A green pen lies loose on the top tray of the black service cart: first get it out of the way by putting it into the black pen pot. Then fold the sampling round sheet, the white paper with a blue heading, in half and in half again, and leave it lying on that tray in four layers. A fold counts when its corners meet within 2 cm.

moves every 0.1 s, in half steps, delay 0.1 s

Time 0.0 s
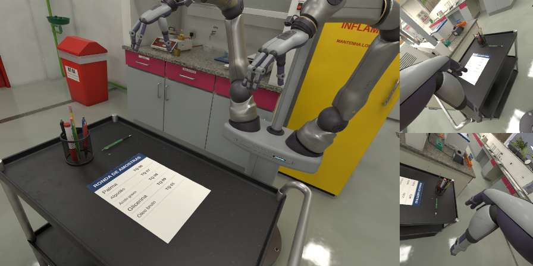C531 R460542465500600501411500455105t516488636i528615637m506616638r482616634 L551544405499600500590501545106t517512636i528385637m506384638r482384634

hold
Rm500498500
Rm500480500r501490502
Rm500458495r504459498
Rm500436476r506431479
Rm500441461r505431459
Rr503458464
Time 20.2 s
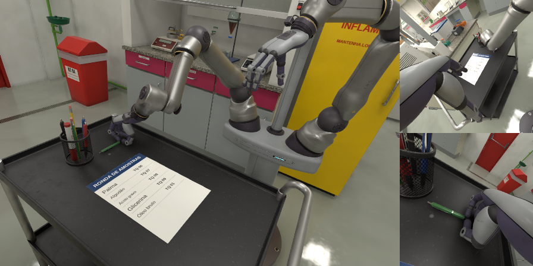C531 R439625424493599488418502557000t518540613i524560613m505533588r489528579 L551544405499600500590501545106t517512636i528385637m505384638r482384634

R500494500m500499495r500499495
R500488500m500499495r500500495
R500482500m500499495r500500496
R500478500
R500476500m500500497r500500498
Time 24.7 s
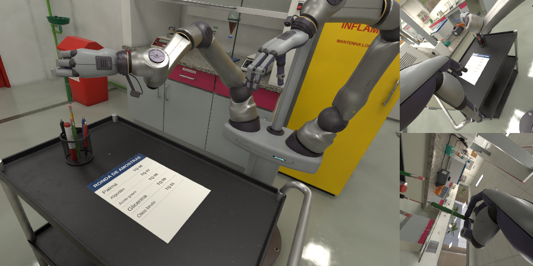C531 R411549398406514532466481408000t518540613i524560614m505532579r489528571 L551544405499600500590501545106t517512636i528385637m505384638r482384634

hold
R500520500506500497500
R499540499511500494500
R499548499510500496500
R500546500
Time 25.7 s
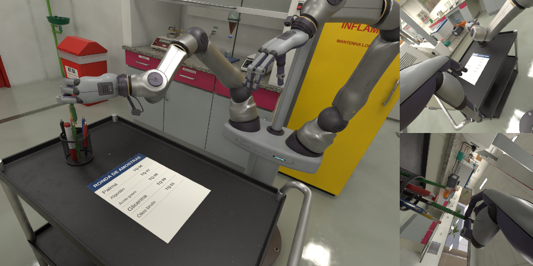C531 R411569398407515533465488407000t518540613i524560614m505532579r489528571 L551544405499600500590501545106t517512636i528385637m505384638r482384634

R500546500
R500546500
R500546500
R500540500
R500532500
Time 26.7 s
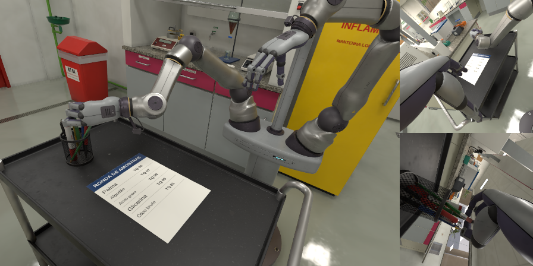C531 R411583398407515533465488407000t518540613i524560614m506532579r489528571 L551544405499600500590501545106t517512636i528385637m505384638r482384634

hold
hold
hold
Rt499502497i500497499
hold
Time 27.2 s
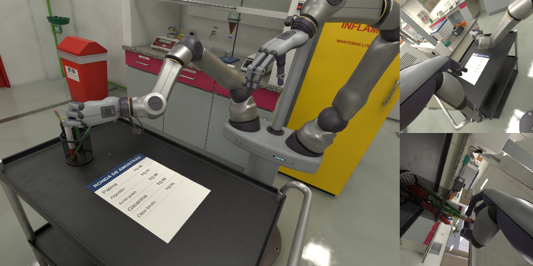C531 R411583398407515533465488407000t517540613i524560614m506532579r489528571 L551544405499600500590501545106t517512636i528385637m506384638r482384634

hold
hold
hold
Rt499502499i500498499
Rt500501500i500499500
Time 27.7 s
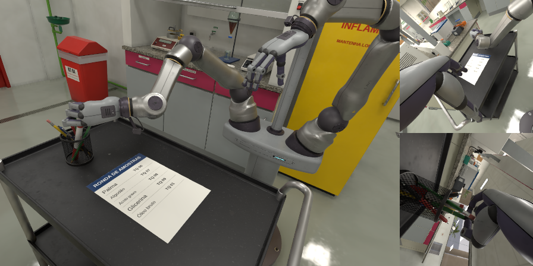C531 R411583398407515533465488407000t517540613i524560615m505532579r489528571 L551544405499600500590501545106t517512636i528385637m505384638r482384634

Rt500499500i500501500
Ri500501500
Rt500497500i500502499
Rt500497500i500503500
Rt500494501i501507500m500500503r500500503
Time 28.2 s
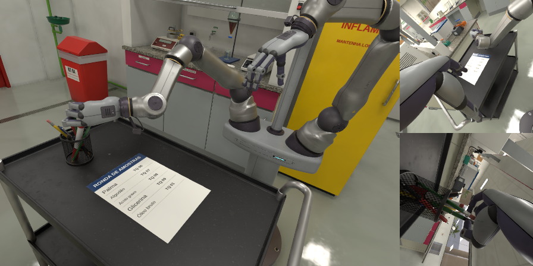C531 R411583398407515533465488407000t517537613i524563615m505532579r489528571 L551544405499600500590501545106t517512636i528385637m505384638r482384634

Rt500493501i501509500m500502510r500501510
Rt500496500m500502510r500501510
Ri500503499m500503510r500502510
Rm500502509r500502508
Rm500502508r500502507
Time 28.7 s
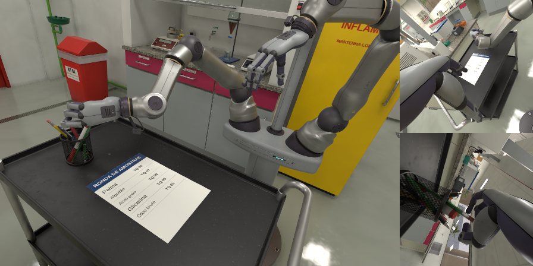C531 R411583398407515533465488407005t517531613i525571614m506535593r489530585 L551544405499600500590501545106t517512636i528385637m506384638r482384634

Rm500501506
Rm500501504
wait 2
Lt519490502i501492497m500496500r500499500
Lt552458496i503477488m500486497r499491497
Lt565425477i504468480m500468492r498481493
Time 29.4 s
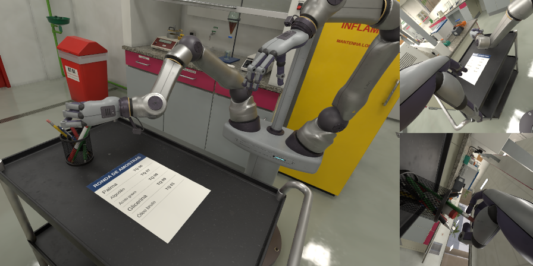C531 R411583398407515533465488407005t517531613i525571614m505536599r489531588 L551544405499600500590501545106t527507637i529381636m505382638r482383634

Lt542404455i504466473m500457480r497470485
Lt497411449i503478479m500465480r497467478
Lt476443465m500480485r498482486
Lt480474484i501496495m500489489r499489490
Lt491491494r499493493
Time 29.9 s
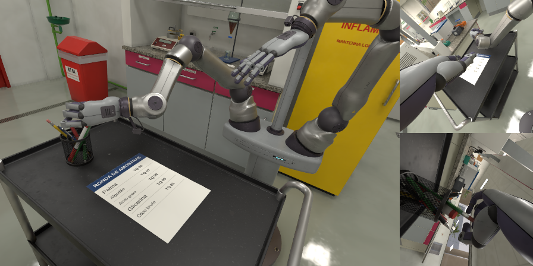C531 R411583398407515533465488407005t517531613i525571614m506536599r489531588 L551544405499600500590501545036t568390584i533342607m505334616r478346613

Lt496497499i500498498m500497496r501508507
Lr502514513
hold
Lr502515511
Lr502516510
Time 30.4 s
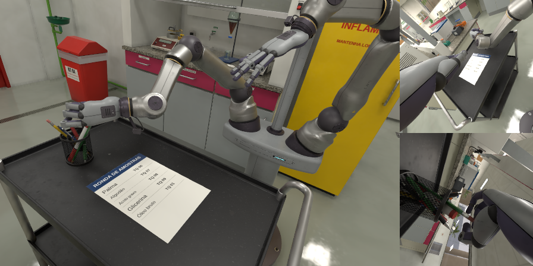C531 R411583398407515533465488407005t517531613i525571614m505536599r489531588 L551544405499600500590501545034t562386582i534340604m506330611r480356622

Lr502516509
Lr502517508
Lr502517507
Lr502518506
Lr502518504
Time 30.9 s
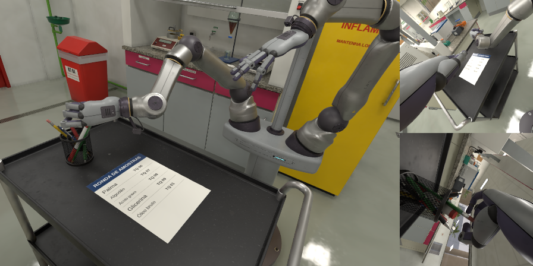C531 R411583398407515533465488407005t517531613i525571614m506536599r489531588 L551544405499600500590501545034t562386582i534340604m506330611r482382636

Lr502518503
Lr502518502
Lr502518501
R500496500t500497500i500503500 L503502494500502500500r502518500
R500482500t500492502i501508500 L513516463500510494500r502518498
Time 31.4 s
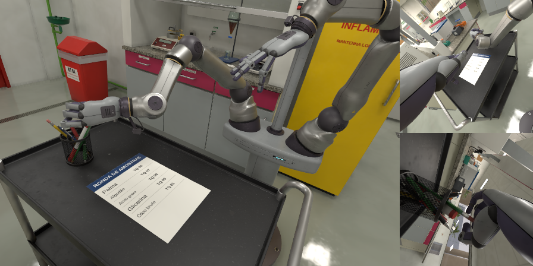C531 R411583398407515533465488407005t517531613i525571614m506536599r489531588 L551544405499600500590501544034t561386582i534340604m505330611r485411640

R500462500t500489504i501513504 L524532429498518490500r502518497
R500446500t500485513i501516515 L525542413498522490500r501517496
R503436500500500497500t500485519i501514523 L523544415498524490500r501517495
R511442500495502487500t499483518i501514518 L519548416498524493500r501516494
R523448499491504478500t499481511i501517510 L517556419497524494500r501516493
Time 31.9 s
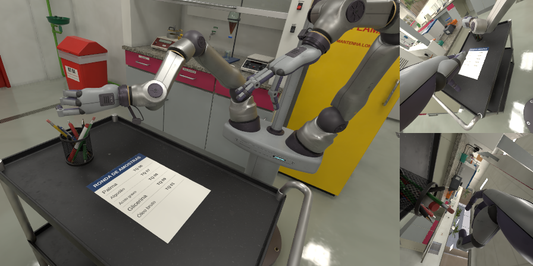C531 R412569398408519533464488407038t517510633i526593636m505536599r489531588 L558556383508600498597493525034t561386582i534340604m505330611r488441634

R538460492487504471500t499482504i501518502 L514562422496522496500r501515492
R549472486485504469500t503488501 L510566426496522496500r501515491
R560484477485504469500t500494500 L505570428496522499500r501514490
R566492472487504468500 L500574434494522500500r501513489
R574500466487504468500 L497580439494520500500r501512489
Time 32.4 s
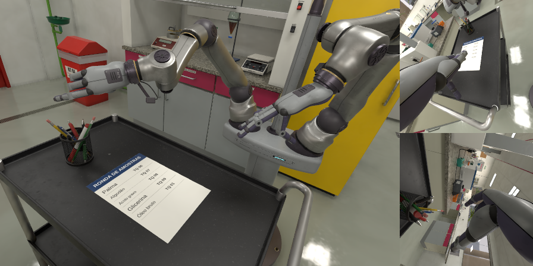C531 R424564394417545532458488410065t518492637i528611638m506536599r489531588 L560572364509599494599491507034t562386582i534340604m505330611r489462622

R578508464485504466500 L494584445493520502500r501508491
R580516460485504469500 L490586449494518503500r500505492
R578522459487504471500 L486588456493516504500r500502494
R578530459487504471500 L484590462492514503500r500502494
R577532460487504471500 L482588469490514504500r500502494
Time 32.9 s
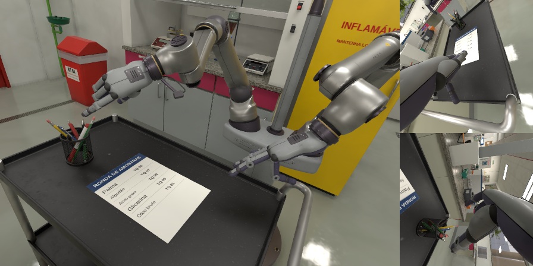C531 R449569382437573526451489413066t517491637i528611638m506536599r489531588 L557599349506599486599493489034t561386582i534340604m505330611r490473607

R573538459487504471500 L482580475490512504500r500501494
R573540459485504472500 L484570482492508503500r500501494
R570544459487504473500 L484558488493506502500r500501495
R566550460488502472500 L486544492493506502500r500501494
R563556463487502471500 L493524496r500500494
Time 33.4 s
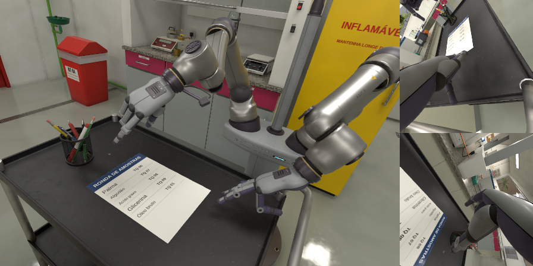C531 R470582371460590518446492416066t517491637i528611638m506536599r489531588 L553617343502598478598494481034t561386582i534340604m506330611r490475598

R560560466487504471500 L499508499r500500495
R554566466485504469500 L500500500r500500495
R545570471484504471500 Lr500500494
R535568478485504472500
R527566484488502475500
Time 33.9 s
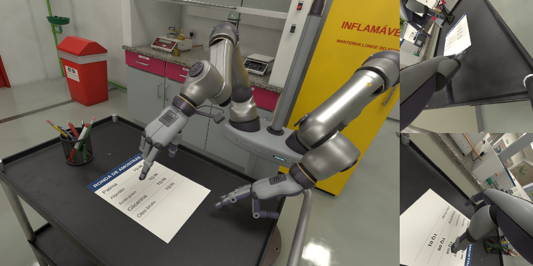C531 R485600362487599506441497419066t517491637i528611638m506536599r489531588 L552618343501597477598494481034t561386582i534340604m505330611r490475589

R517558488490502479500
R510550493491502480500
R504528498494502489500
hold
hold
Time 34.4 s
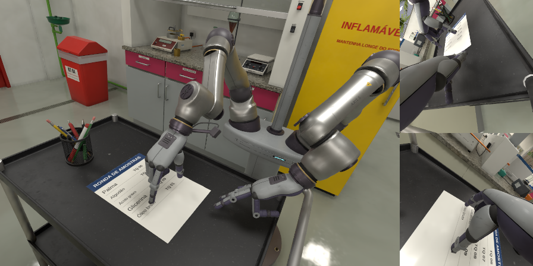C531 R488611360500600500439500421066t517491637i528611638m506536599r489531588 L552618343501597477598494481034t561386582i534340604m506330611r490475588

hold
R499514499501498499500 L498512496497504500500
R499530499 L497524494493506502500
R499536499 L497528494494506503500
R500530500 L498524496496506502500
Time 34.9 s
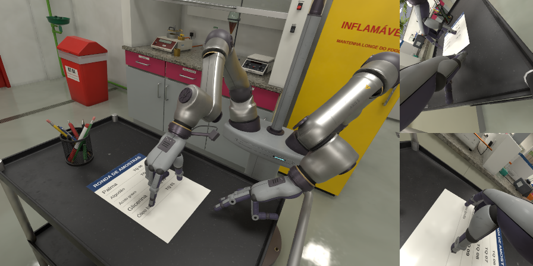C531 R488615360500600501440501420066t517491637i528611638m506536599r489531588 L552621343500597474597494478034t561386582i534340604m505330611r490475588

R500528500 L500524497
R501522501 L500520500500500500500
R501512499 L500512500
R500506500
hold
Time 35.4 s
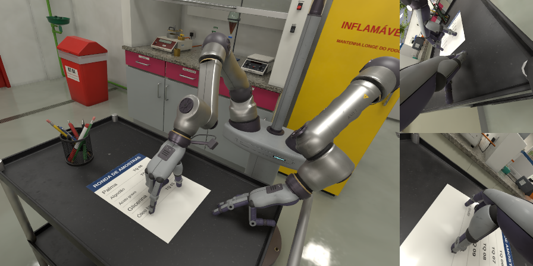C531 R488620360500600500440500420066t516491637i528611638m505536599r489531588 L552625342498596474597495476035t561386582i534339603m505329610r490475588

hold
hold
hold
hold
R500508500
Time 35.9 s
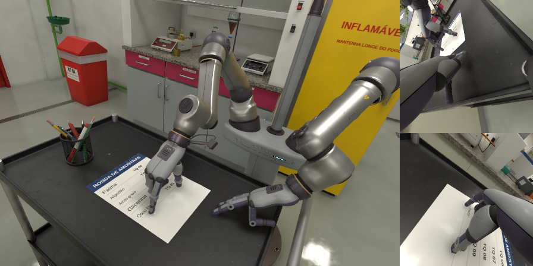C531 R488620360500600500440500420066t516491637i528611638m506536599r489531588 L551625342498596474597496476035t561386582i534339603m505329610r490475588

hold
Ri500500501
hold
Rt501501500
hold
R501510501500500500500i500501500
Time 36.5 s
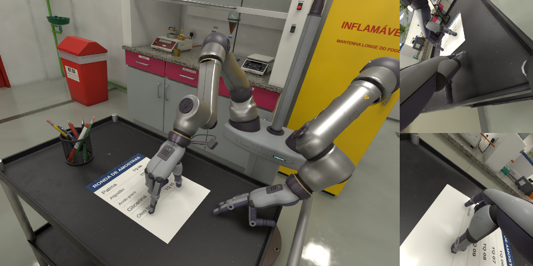C531 R488620360500600500440500420065t516491637i528610639m505536599r489531588 L551625342498596474597496476035t561386582i534339603m506329610r490475588

hold
hold
hold
R514510508500498500500t501501500i500500499
R527510515i500500499
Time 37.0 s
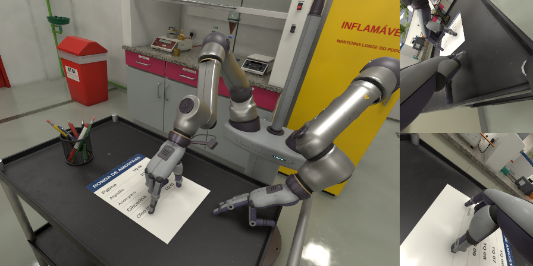C531 R489620361500600499440499420065t516492636i528611638m505536599r489531588 L551625342498596474597496476035t561386582i534339603m506329610r490475588

R534510519500496500500
R537508519t502501500
R534508519t502502500
R529508516499498501500i500499500
R516508510t502504501
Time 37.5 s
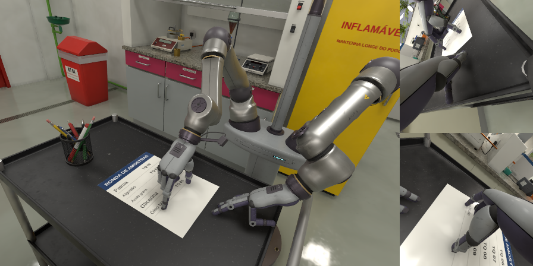C531 R497620365500600499442500419064t516493636i528611637m506536599r489531588 L551625342498597474597496476035t561386582i534339603m506329610r490475588

Rt502503501i500499501
Ri500500501
hold
Ri500499500
Ri500497500
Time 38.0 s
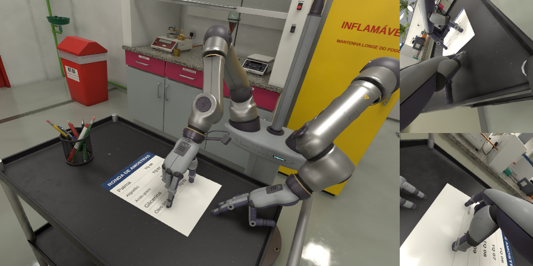C531 R498620366500600499443500418062t516494636i528610639m506536599r489531588 L551625342498596474597496476035t561386582i534339603m505329610r490475588

hold
Ri500494501
Ri499492501
hold
Ri499492501
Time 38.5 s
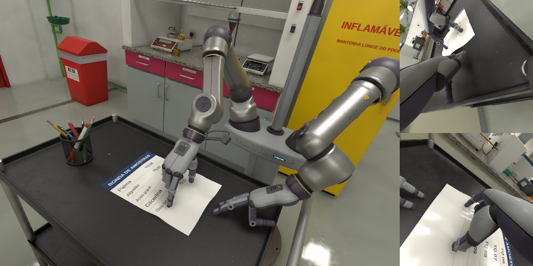C531 R498620366500600499443500418060t516494636i527605639m505536599r489531588 L551625342498596474597496476035t561386582i534339603m505329610r490475588

Ri499490501
Ri499489501 Li499501501
Ri499490500 Li499501501
Rt503502501i499492500
Ri500495499 Li499501502
